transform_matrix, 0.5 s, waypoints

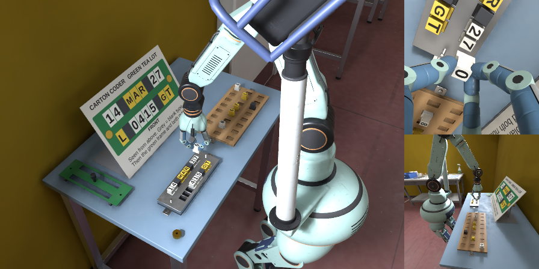R 310 159 91, 0 -1 -100, 98 21 0, 11, tips 0 -26 147, 7 3 146, -6 3 147. Base. Camera -329 809 1049, 48 -52 -71, -74 -68 0
matrix: -0.207 0.978 0.001 0.310 0.978 0.207 -0.009 0.159 -0.009 -0.001 -1.000 0.091; gripper: 0.011; thumb: 0.000 -0.026 0.147; index: 0.007 0.003 0.146; middle: -0.006 0.003 0.147
base: 0.000 0.000 0.000

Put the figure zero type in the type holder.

matrix: -0.207 0.978 -0.002 0.249 0.978 0.207 -0.001 0.253 -0.001 -0.002 -1.000 0.089; gripper: 0.000; thumb: 0.000 -0.015 0.143; index: 0.001 -0.007 0.140; middle: -0.001 -0.006 0.143
